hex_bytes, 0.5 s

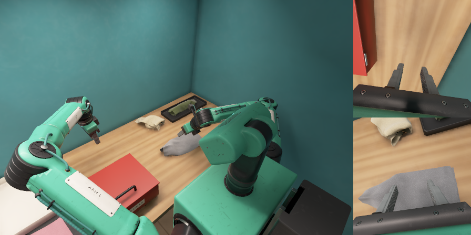R 70 757 858, -39 82 42, 77 5 63, 63. L -363 688 715, 10 99 11, -69 -1 72, 37. Base. Camera 841, 2 61 79, 100 -3 0

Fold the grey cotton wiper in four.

71B7658E378581D8276D0800800800800800800A9E800800800
